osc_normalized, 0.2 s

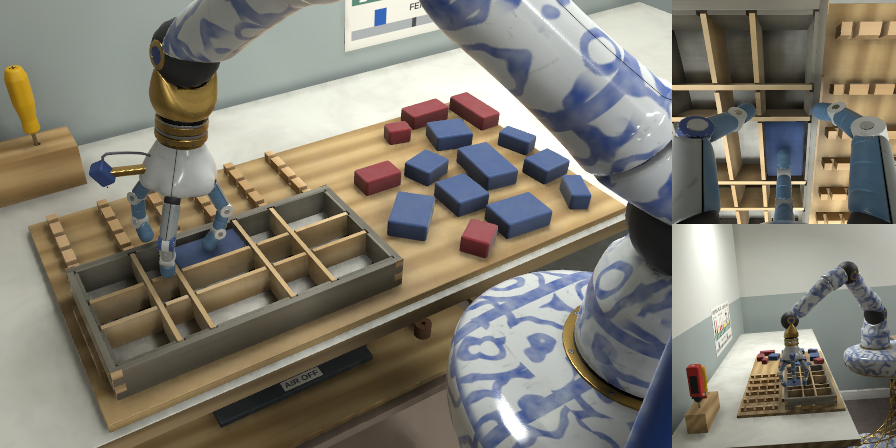R 491 342 869, 0 19 -98, 87 -49 -10, 73, tips 0 -45 146, 39 22 146, -38 22 147. Base. Camera -208 515 1427, 69 -40 -60, -50 -87 0

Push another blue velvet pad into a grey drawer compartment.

[0.000, 0.002, -0.010, 0.000, 0.000, 0.000, -0.02, 0.000, 0.000, 0.000, 0.000, 0.000, 0.000, -0.007, 0.005, 0.002, 0.000, 0.000, 0.000]
